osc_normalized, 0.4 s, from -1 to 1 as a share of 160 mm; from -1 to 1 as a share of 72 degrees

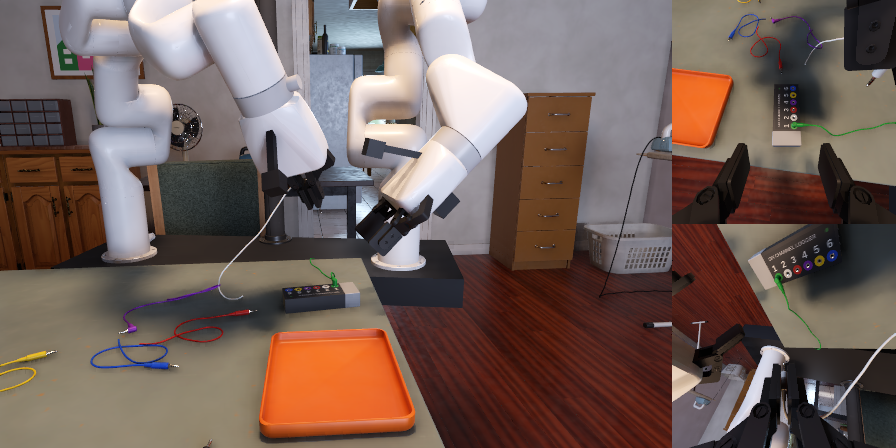R 391 184 963, -43 29 -86, -14 -96 -25, 6. L 417 286 906, 22 -67 -70, -95 -31 0, 66. Camera 1050 296 1074, -97 -11 -24, -11 99 -1

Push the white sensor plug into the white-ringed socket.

[0.297, 0.060, -0.355, -0.162, 0.024, -0.263, 0.99, 0.000, -0.052, -0.145, 0.000, 0.000, 0.000, -0.49]
